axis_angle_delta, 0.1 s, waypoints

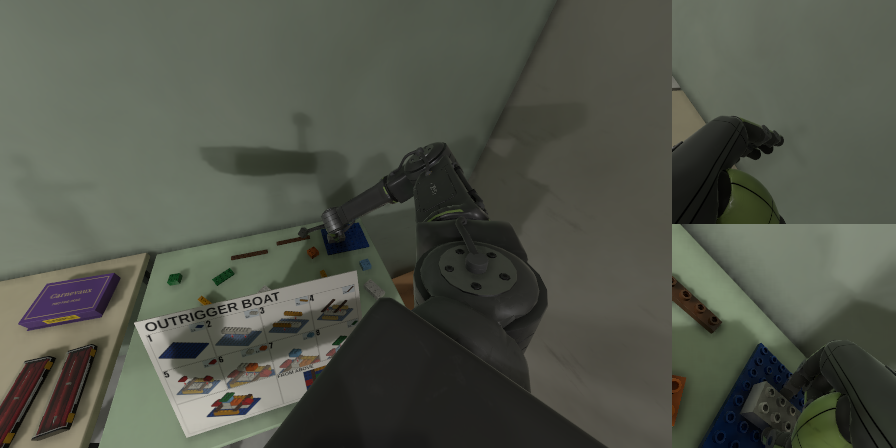R 450 -506 26, -13 -19 -97, 82 -58 1, 15, tips 15 26 124, 15 66 125, 6 45 62, -10 43 56, -22 42 51. L 575 162 557, 41 -84 -37, -89 -45 3, 96, tips 15 12 123, 21 -106 124, 4 -106 125, -13 -107 122, -28 -104 102. Base. Head -50 46. Camera 75 -63 690, 45 -53 -72, -76 -64 0

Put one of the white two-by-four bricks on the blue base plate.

right position: -0.5 0.3 -0.1; rotation: -0.04 0.50 -0.87 0.7; gripper: 0.0; thumb: 0.2 2.8 -1.0; index: 0.4 -2.6 -1.0; middle: 0.0 0.0 0.0; ring: 0.0 -0.1 0.0; little: 0.1 -0.2 0.1
left position: 0.0 0.0 0.0; rotation: -0.80 -0.59 -0.06 0.1
base: 0.0 0.0 0.0
head: 0.7 0.0
